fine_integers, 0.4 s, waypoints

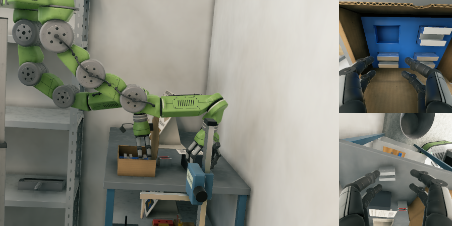R 628 -352 84, 3 25 -97, -99 11 0, 66, tips 18 -41 147, 18 41 147, -18 41 147, -18 -41 147. L 494 -128 67, 16 -7 -98, 41 91 0, 67, tips 18 27 147, 18 -55 147, -18 -55 147, -18 22 147. Base. Camera -371 -1724 537, 51 84 -15, 86 -51 8
62787,-35240,8399,-19698,21907,2481,6600,1842,-4139,14681,1842,4061,14655,-1842,4058,14655,-1842,-4060,14654,49402,-12837,6660,6153,29040,-539,6652,1824,2747,14660,1842,-5505,14667,-1842,-5550,14725,-1842,2208,14745,0,0,0

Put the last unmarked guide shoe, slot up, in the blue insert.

62752,-35235,8420,-19702,21909,2466,6658,1842,-4157,14682,1842,4063,14668,-1842,4064,14668,-1842,-4068,14667,47838,-6422,16023,11544,27514,-577,6297,1824,2325,14660,1842,-5549,14671,-1842,-5549,14625,-1842,2308,14646,-5,1,0
